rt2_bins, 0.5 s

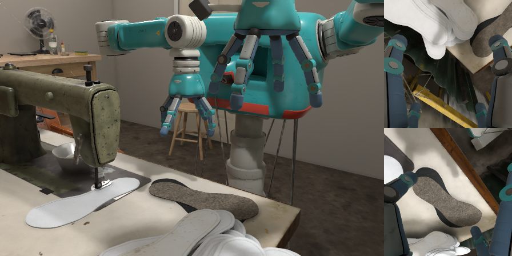R 434 34 132, 5 6 -100, -9 99 6, 105, tips 0 -59 123, 95 0 110, 0 59 123, -95 0 109. L 599 271 269, 0 0 -100, 0 -100 0, 126, tips 0 73 123, 73 0 123, 0 -73 123, -73 0 123. Camera 1008 433 348, -79 -53 -29, -56 83 2

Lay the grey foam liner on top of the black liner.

0 102 106 156 136 129 131 44 128 128 128 128 128 128 128 128 128 128 128 128 128 128 128 128 128 128 0 128 128 128 128 128 128 128 128 128 128 128 128
